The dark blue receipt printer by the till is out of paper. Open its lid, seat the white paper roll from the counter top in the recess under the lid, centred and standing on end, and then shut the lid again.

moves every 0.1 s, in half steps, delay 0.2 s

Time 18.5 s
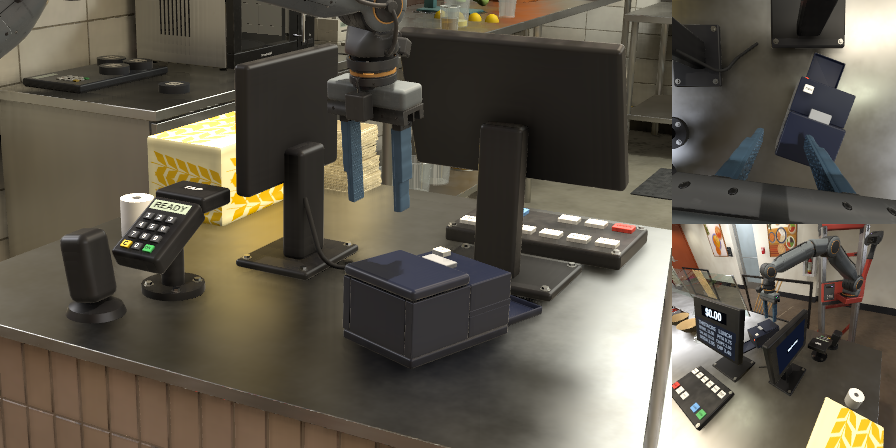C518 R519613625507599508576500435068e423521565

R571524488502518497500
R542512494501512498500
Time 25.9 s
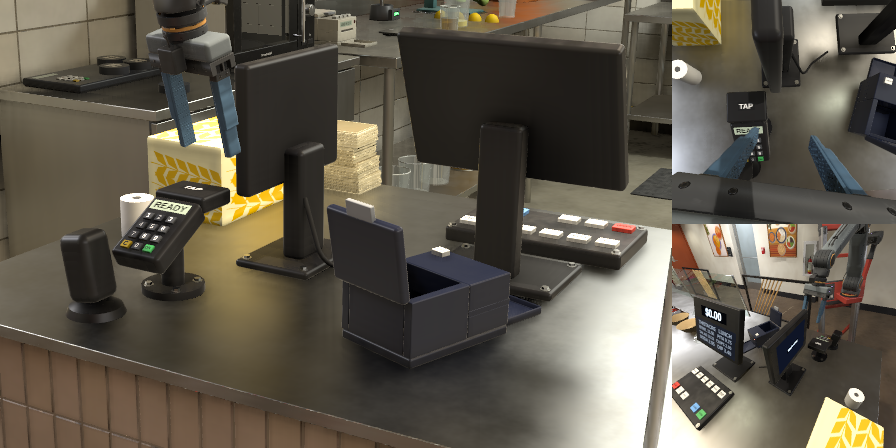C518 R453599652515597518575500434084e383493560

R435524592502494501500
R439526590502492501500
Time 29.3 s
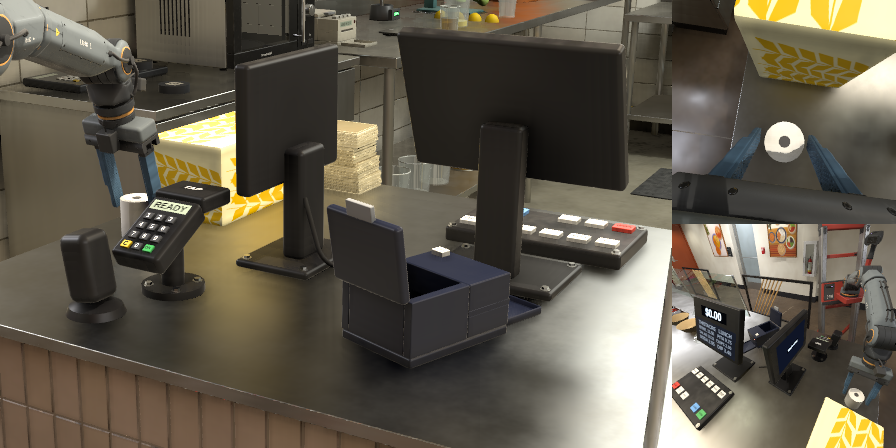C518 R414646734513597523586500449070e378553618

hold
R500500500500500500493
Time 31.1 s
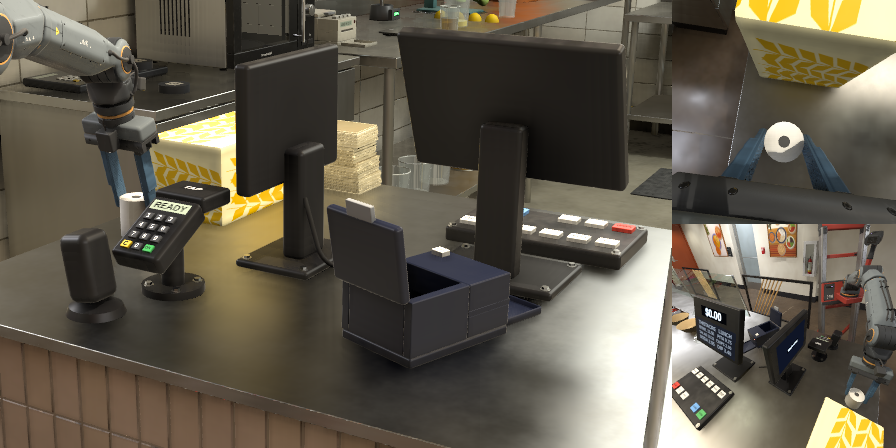C518 R414645734513597523586500449059e378553618

R500398468
R500392456500502500500
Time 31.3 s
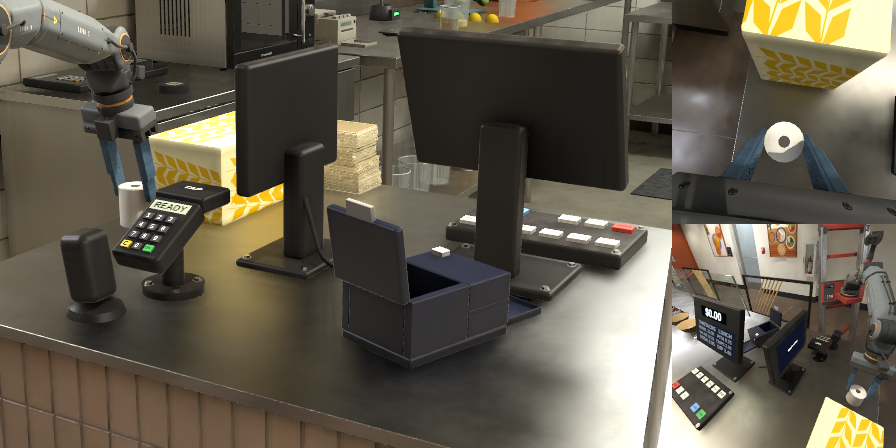C518 R414638733513597523586500449059e378550617

R501396450498502499500
R507402439498504499500
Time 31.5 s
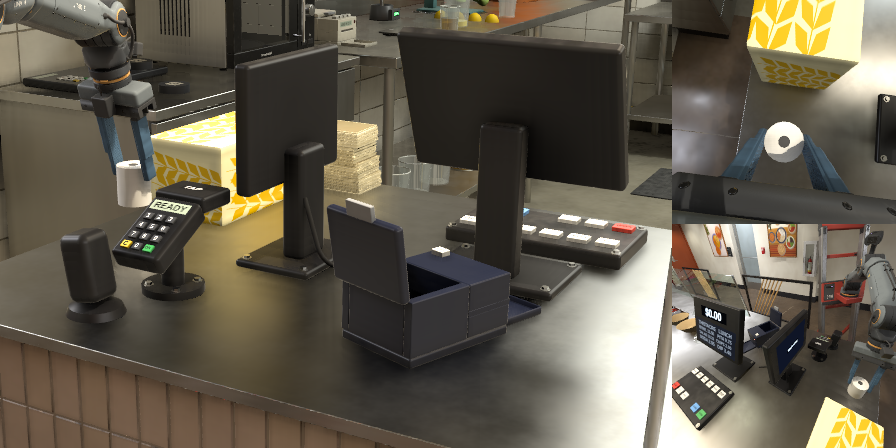C518 R414627729513596523586501448059e377541614

R517412431
R528428419499504502500
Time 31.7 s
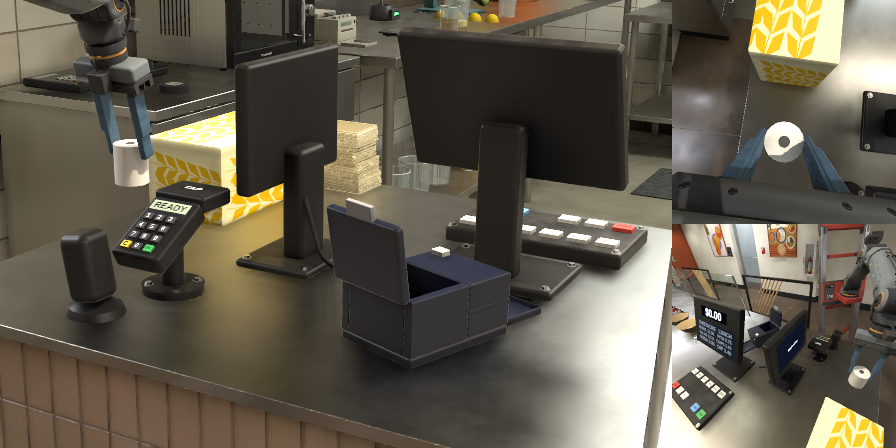C518 R414616724514596523585500448059e376532608

R538442411
R544456403
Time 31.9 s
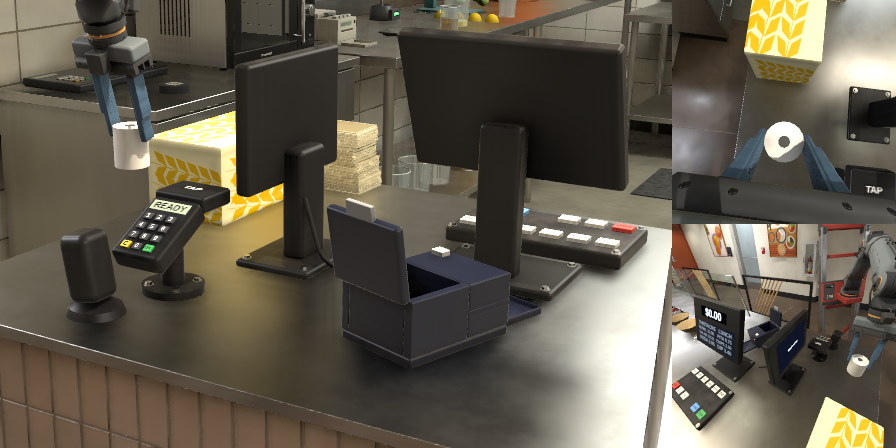C518 R416607716514596523585500447059e376522602

R550468402498504499500
R552476401
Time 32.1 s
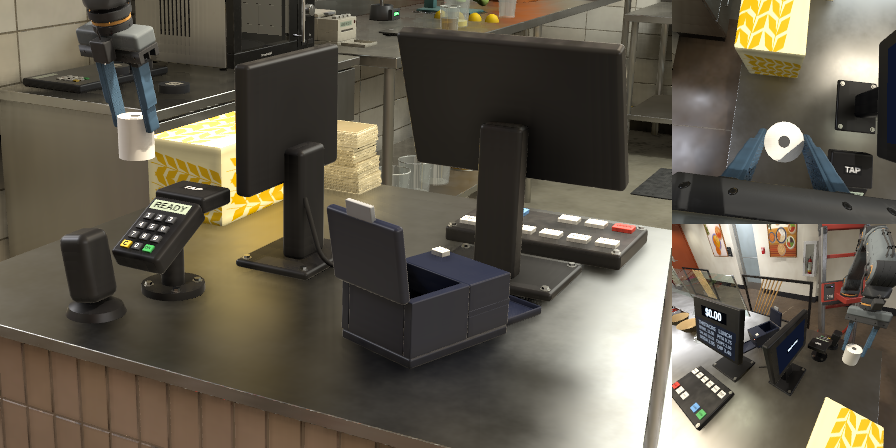C518 R421602706514596523584501446059e377514594

R553476399
R553476399499502502500
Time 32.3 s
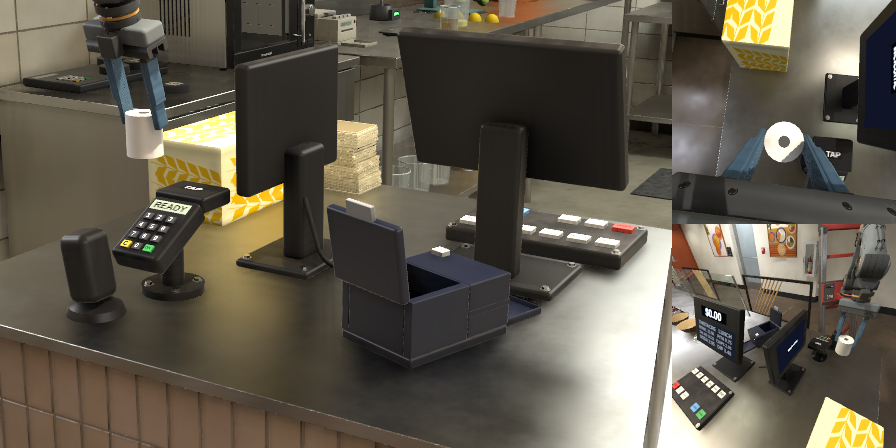C518 R424600698514596522583501445059e377507586

R554478402499504502500
R559482402498504499500
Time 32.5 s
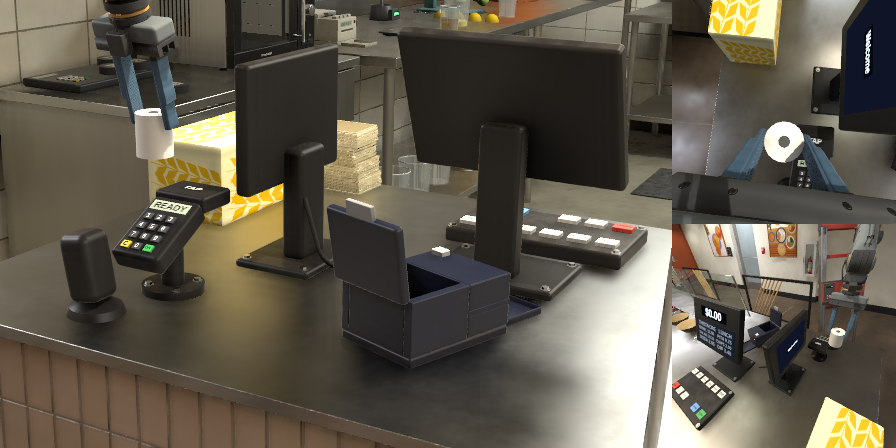C518 R431597685514596522583501444059e378501578

R564484405498504499500
R571490409
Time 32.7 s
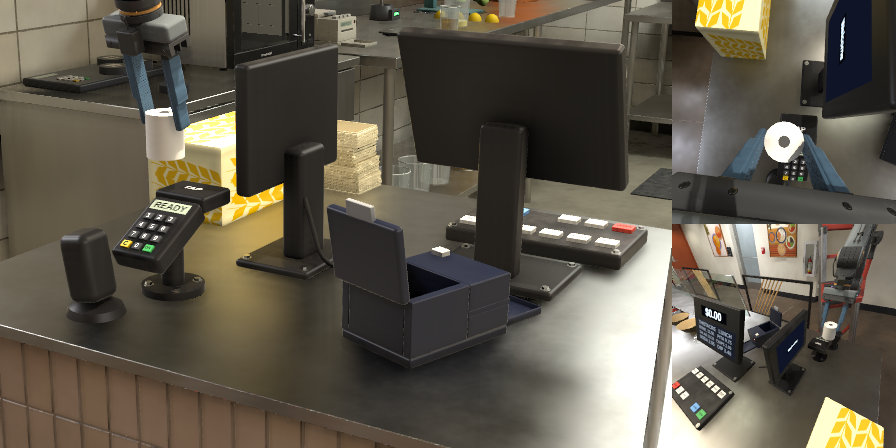C518 R437594675514596522582501443059e379497571

R577494415498504499500
R580500421
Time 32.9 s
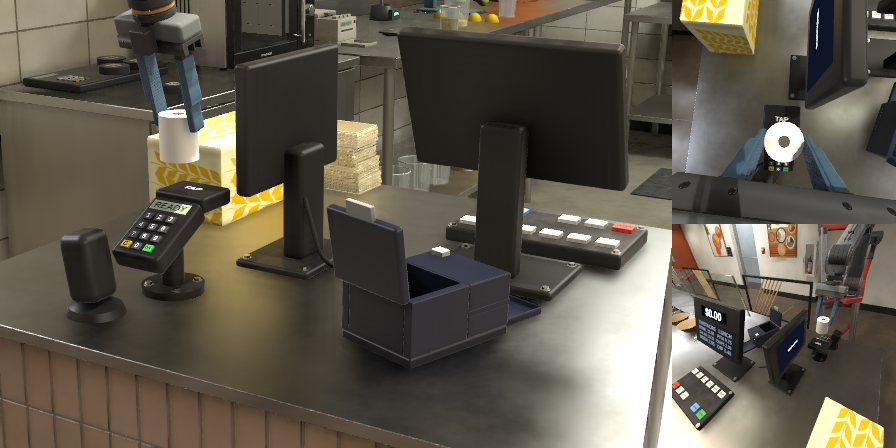C518 R444593665515596522581501442059e379494565

R585504424
R591510430500504500500
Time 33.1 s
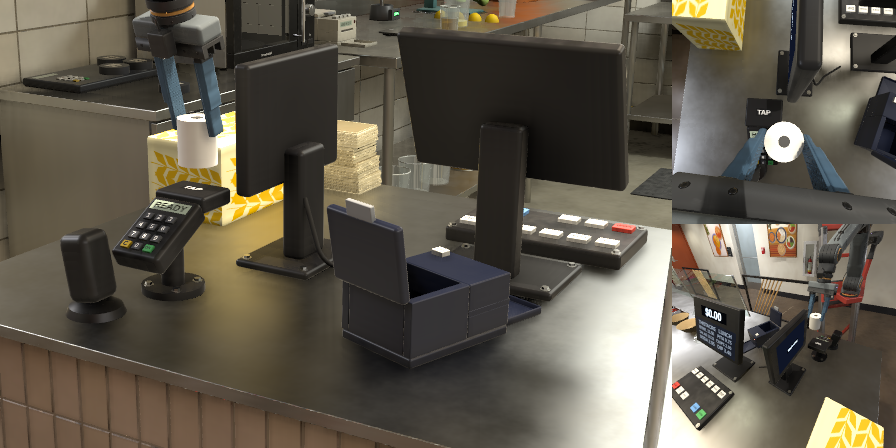C518 R452593656515597522581501441059e381493561

R595514435
R596518442
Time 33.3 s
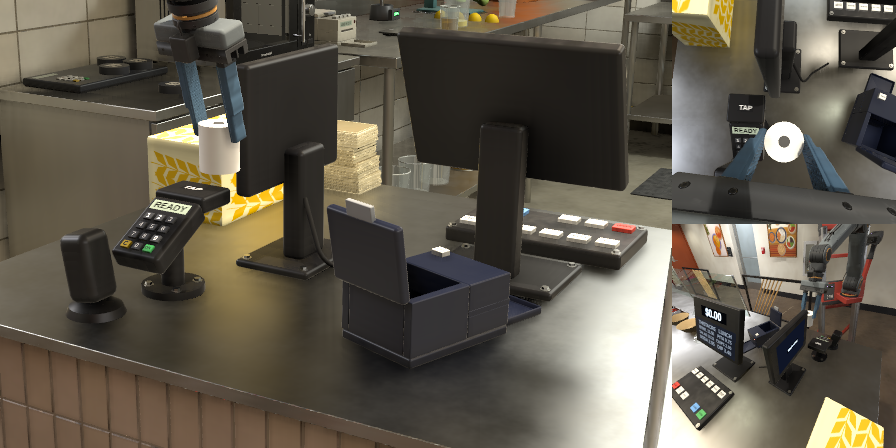C518 R461594648515597521581501441059e383492558

R597522448498504499500
R600526451
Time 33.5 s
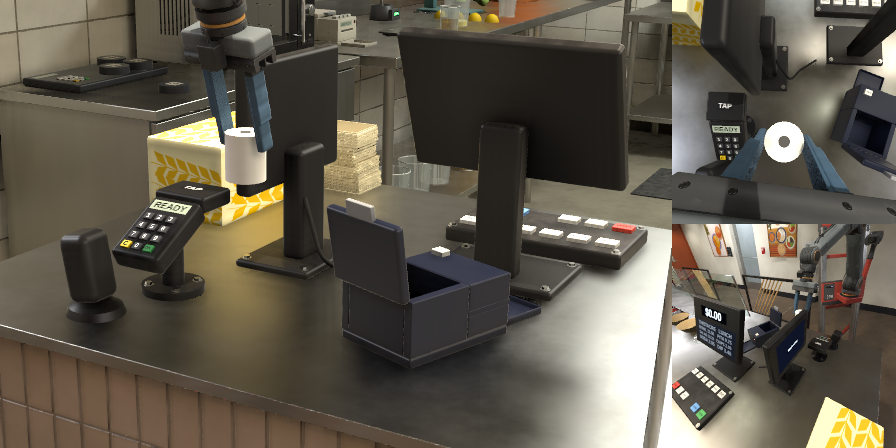C518 R471595641515597521580501440059e387493556

R601526452
R600528451501504498500
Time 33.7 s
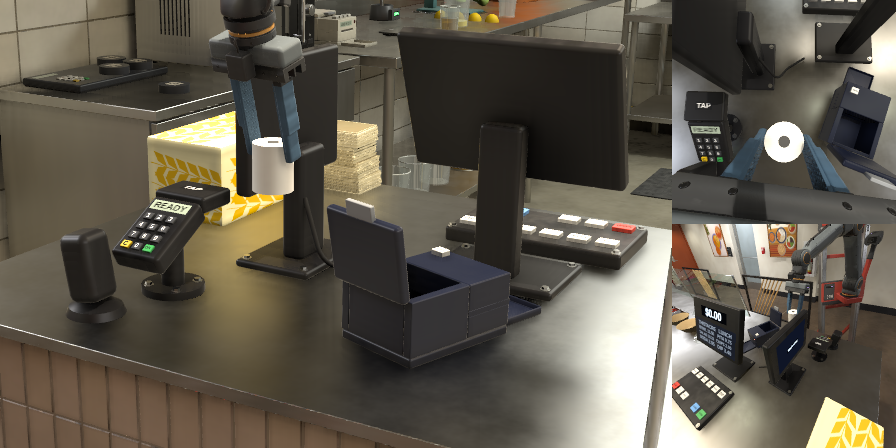C518 R482598636515597521579501439059e393495556

R600532451
R596536449
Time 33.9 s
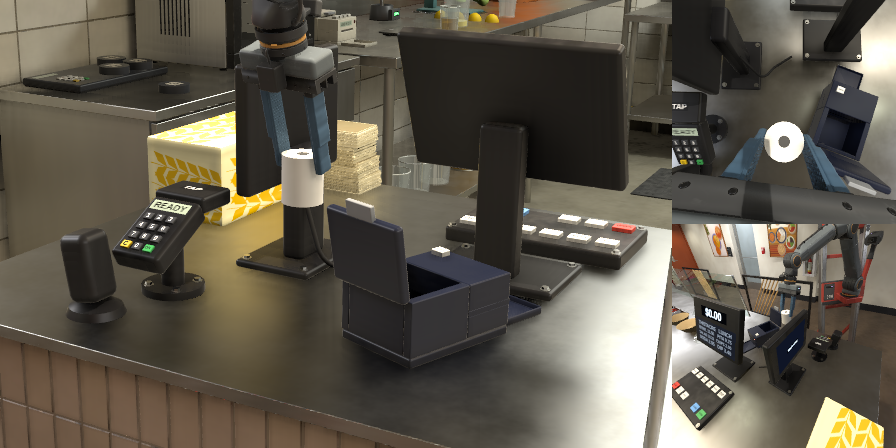C518 R490600632515597520579501439059e399498557

R594540448499502497500
R591542451499504497500
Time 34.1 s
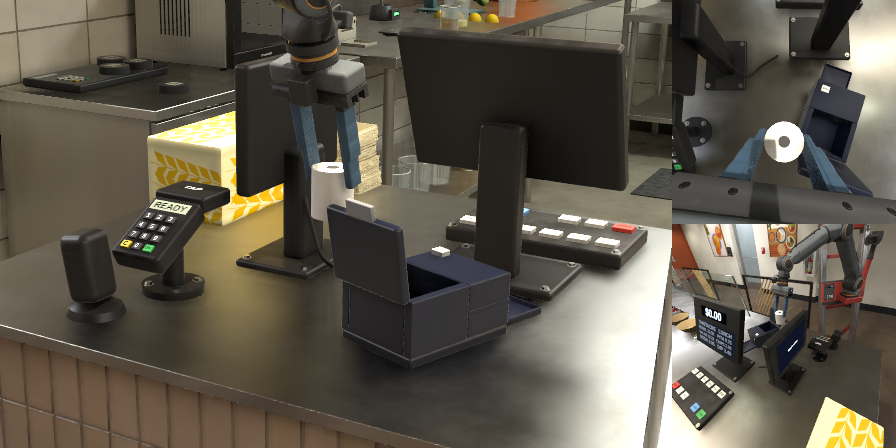C518 R503605626515597521578501437059e405502557

R585544452501504498500
R571540458
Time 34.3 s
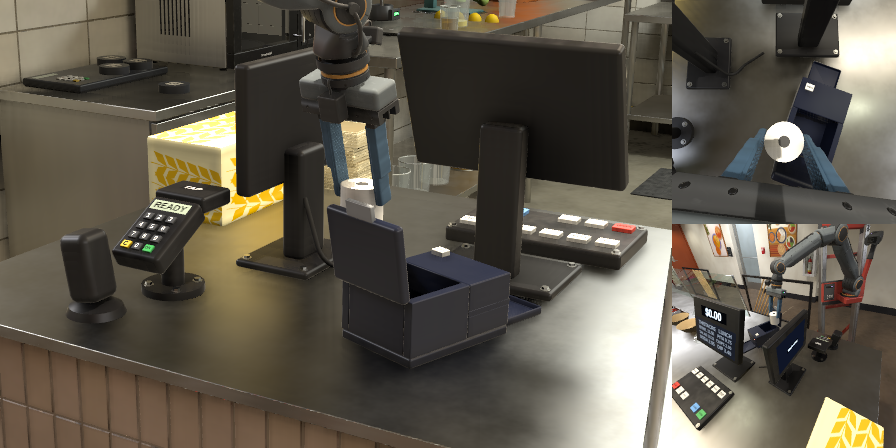C518 R513609620516597520577501437059e412507556

R550528469501502498500
R524512486
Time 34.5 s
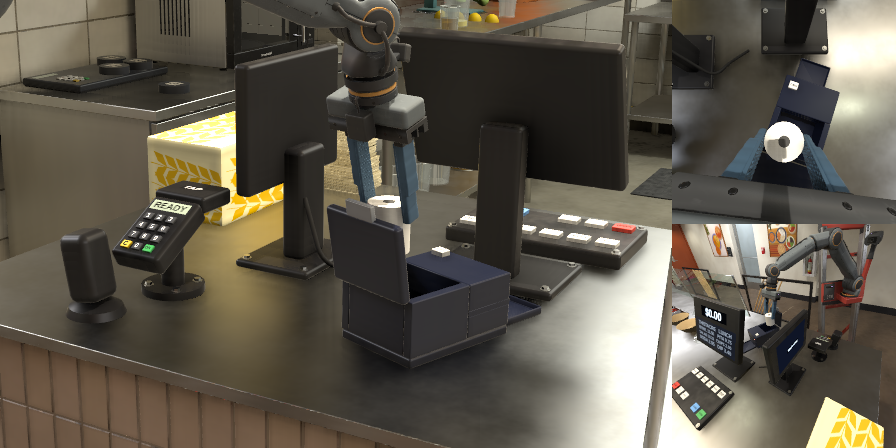C518 R521614615516597520577501436059e419511556

R507504495
hold
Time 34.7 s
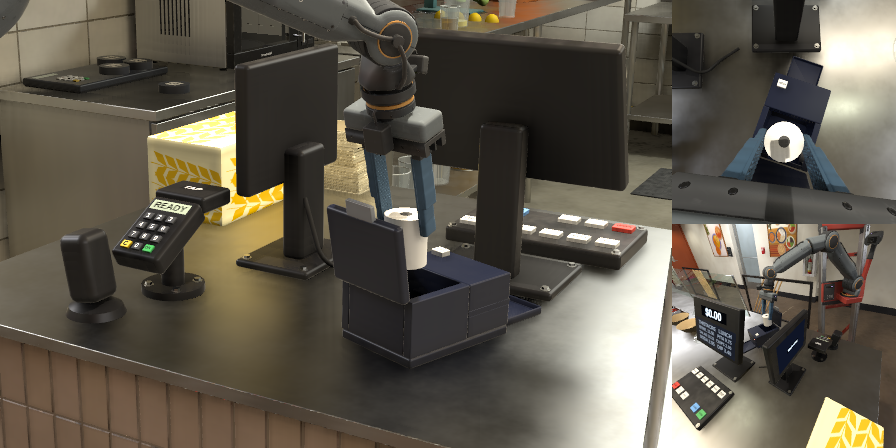C518 R525616613516597521577501436059e423515555

hold
R498518499
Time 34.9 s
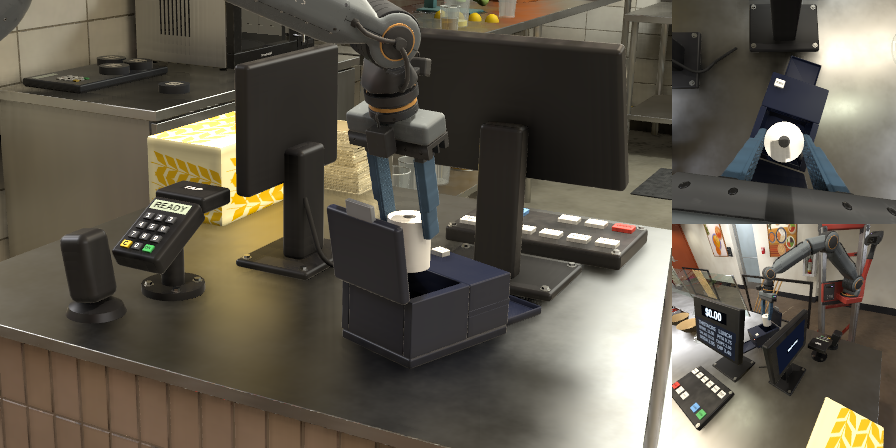C518 R526617612517596521576501435059e423515555

R498538499
R499560497
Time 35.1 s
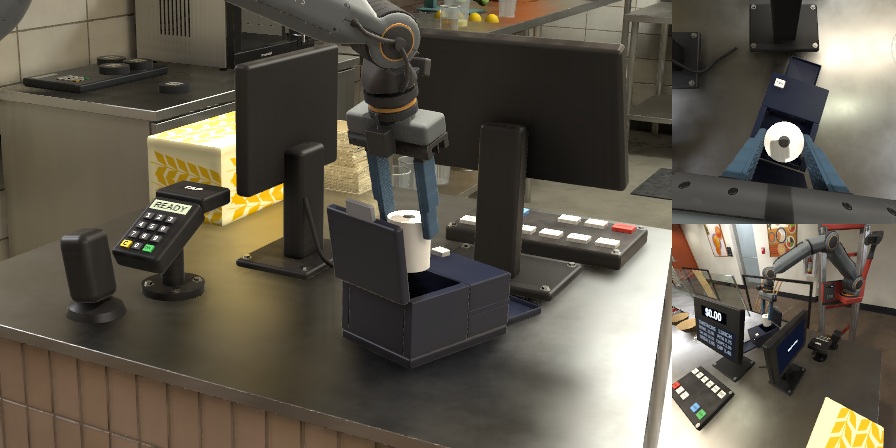C518 R526617612517596521576501435059e423515555

R500570500
R500574500
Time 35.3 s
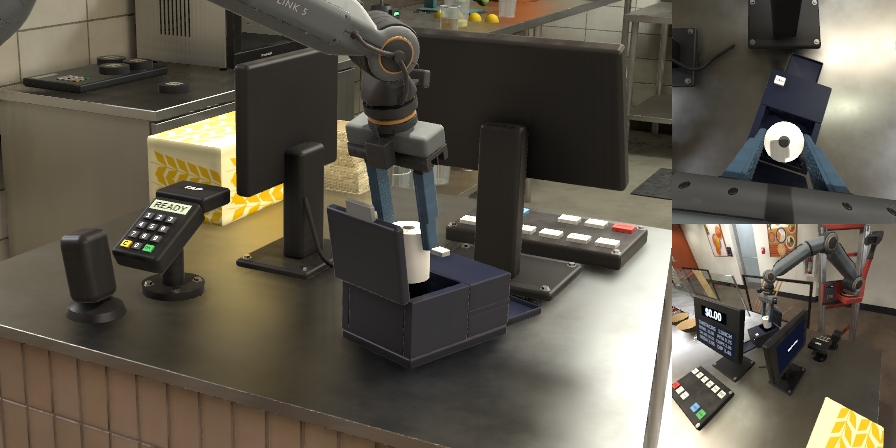C518 R526622612516596520576501435059e424516555

R500568500
R500554500
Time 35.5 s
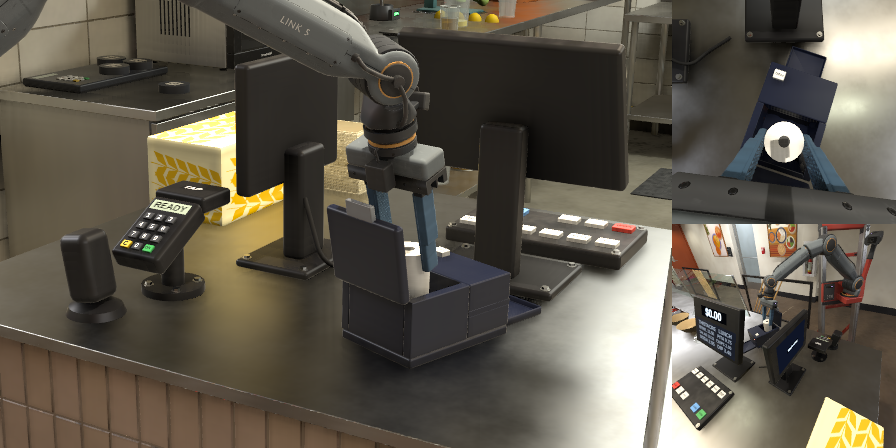C518 R526630612516596521576501435059e426519556

R500538500
R498522499
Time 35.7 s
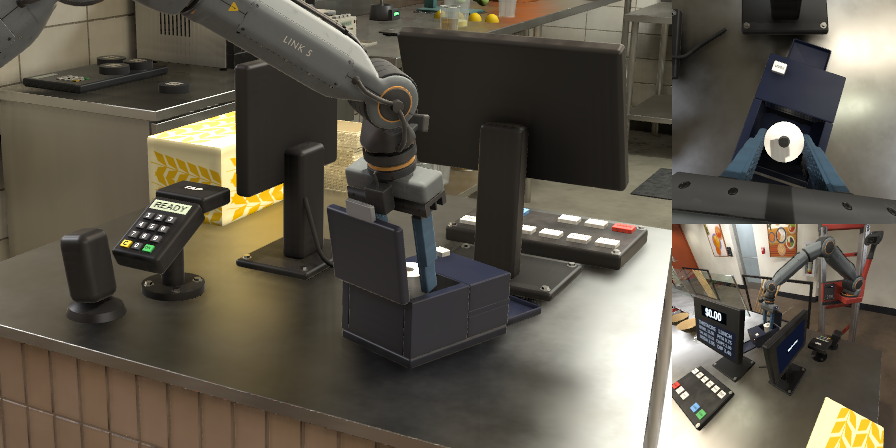C518 R526638612516596521576501435059e428521557

R498514499500500500514
R500508500500500500509
